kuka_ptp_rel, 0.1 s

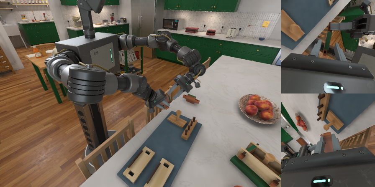R joints 103 28 -117 116 -29 -27 -134, 576 -50 173, 52 51 -68, -65 -29 -71, 23. L joints 101 3 -125 48 -48 77 98, 590 26 204, -48 -56 -67, -65 -28 70, 42. Torso joints 831. Base. Camera 698 -657 667, -35 75 -56, 91 43 1

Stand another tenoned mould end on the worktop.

R: GRIP(0.0)
L: PTP_REL {A1 -0.67, A2 0.20, A3 1.36, A4 1.03, A5 -0.47, A6 -1.83, A7 0.12}
